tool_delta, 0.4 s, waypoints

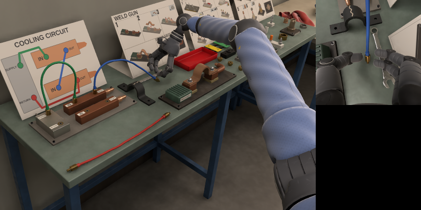R 28 807 1449, -45 84 -30, -48 6 87, 27, tips 0 -25 158, 15 24 160, -15 24 160. Base. Camera 856, 3 56 83, 100 -5 0

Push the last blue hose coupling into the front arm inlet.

R498500526499501501501i500500500m500500500 B500500500
